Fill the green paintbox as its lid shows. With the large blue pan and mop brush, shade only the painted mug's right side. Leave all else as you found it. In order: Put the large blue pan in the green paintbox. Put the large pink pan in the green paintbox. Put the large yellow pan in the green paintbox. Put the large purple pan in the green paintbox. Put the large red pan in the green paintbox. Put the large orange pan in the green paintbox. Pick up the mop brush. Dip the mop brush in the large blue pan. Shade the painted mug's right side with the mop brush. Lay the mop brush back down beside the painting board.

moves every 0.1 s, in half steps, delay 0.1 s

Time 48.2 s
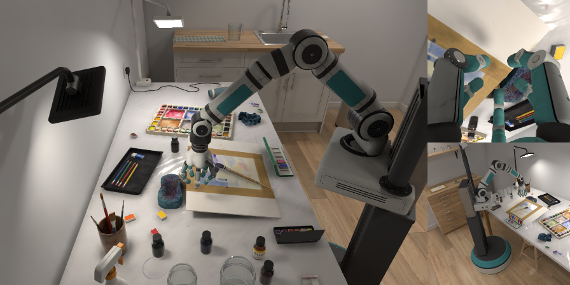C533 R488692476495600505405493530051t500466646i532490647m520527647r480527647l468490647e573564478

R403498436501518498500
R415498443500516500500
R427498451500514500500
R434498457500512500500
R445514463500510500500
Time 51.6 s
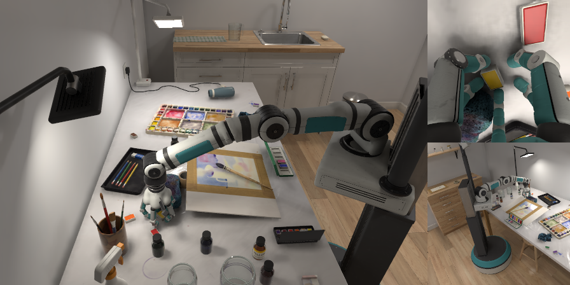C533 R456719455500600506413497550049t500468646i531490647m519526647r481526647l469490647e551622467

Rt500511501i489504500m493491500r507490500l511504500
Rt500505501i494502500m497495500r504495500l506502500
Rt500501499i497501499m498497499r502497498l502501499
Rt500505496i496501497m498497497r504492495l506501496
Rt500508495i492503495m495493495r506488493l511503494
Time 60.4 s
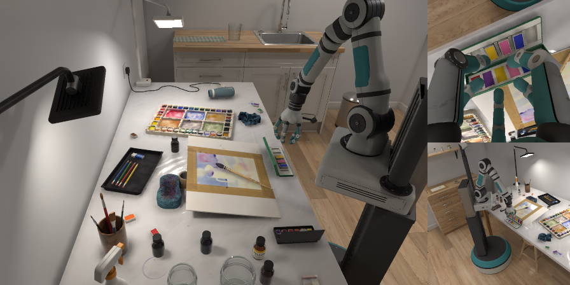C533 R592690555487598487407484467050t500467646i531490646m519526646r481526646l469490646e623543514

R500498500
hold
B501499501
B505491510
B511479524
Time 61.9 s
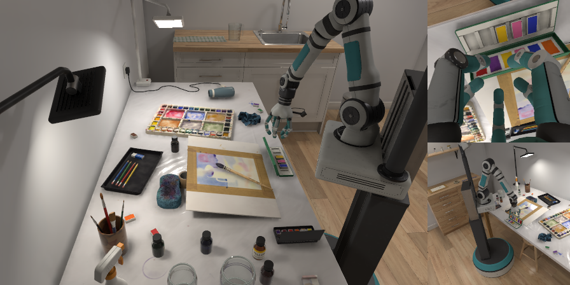C533 R582690563488598485411483457050t500467646i532490646m520526646r481527646l469490646e619543526

B503494507
B504494508
B504493508
B504492508
B504492509
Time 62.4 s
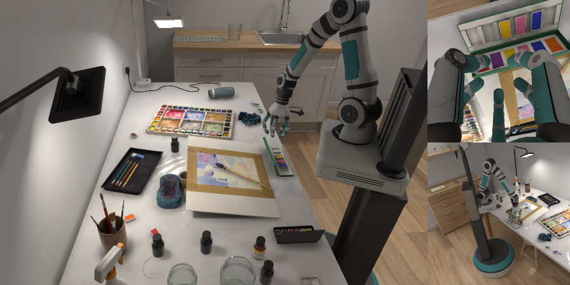C533 R580690566489598485413483454050t500467646i532490646m520526646r481527646l469490646e617543529

B504491510
B505491510
B505491511
B505491511
B505490511
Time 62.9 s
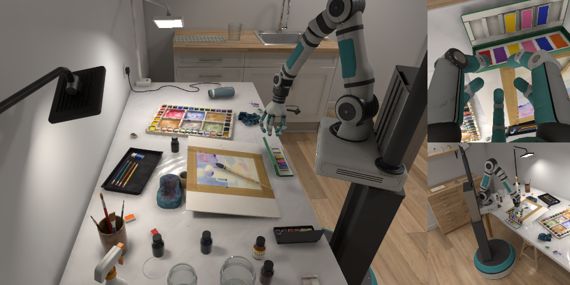C533 R576690568489598484414483451050t500467646i532490646m520526646r481527646l469490646e616543533

B505490510
B505491510
B505491510
B505491510
B504492510
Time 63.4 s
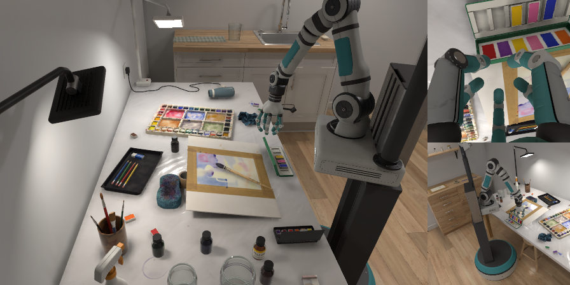C533 R573690571490598484416483448050t500467646i532490646m520526646r481527646l469490646e613543537

B504492509
B504493509
B503493508
B503494507
B503495506
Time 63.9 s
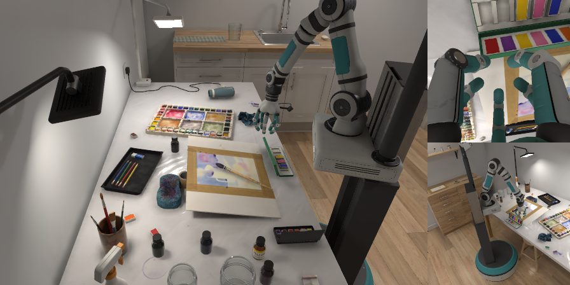C533 R570690573491598484418483445050t500467646i532490646m520526646r481527646l469490646e611543540

B503496505
B502496504
B501497503
B501498502
hold
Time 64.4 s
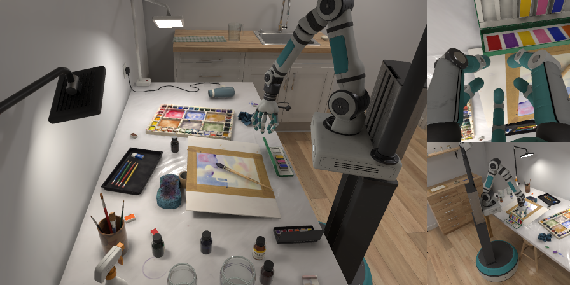C533 R568690574491598483419483444050t500467646i532490646m520526646r481527646l469490646e610543542

hold
B500500501
B500499501
B500499501
B501499501
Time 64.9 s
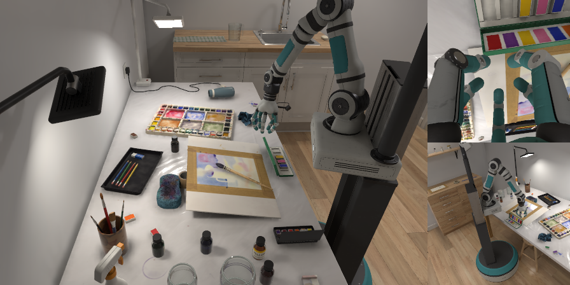C533 R568690574491598484419483443050t500467646i532490646m520526646r481527646l469490646e610543542

B501498502
B501498502
B501498503
B501497503
B501497503
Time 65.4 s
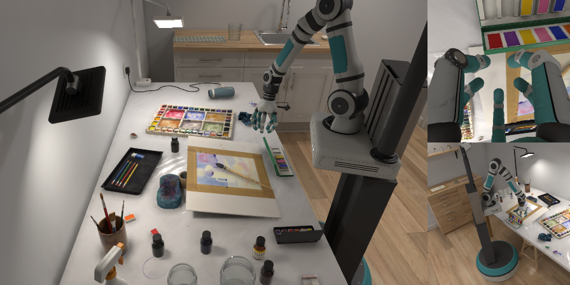C533 R567690574491598483420483443050t500467646i532490646m520526646r481527646l469490646e609543543

B502497503
B502497504
B502497504
B502496504
B502496504
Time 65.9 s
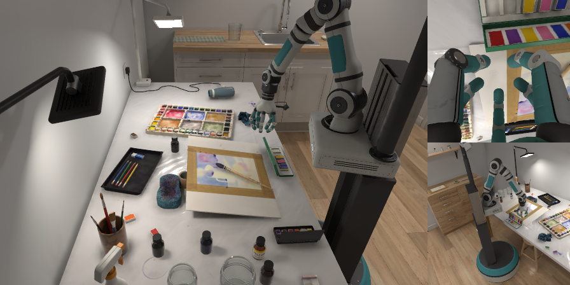C533 R566690575491598483421483442050t500467646i532490646m520526646r481527646l469490646e608543544

B502496505
B502496505
B502495505
B502495505
B503495505
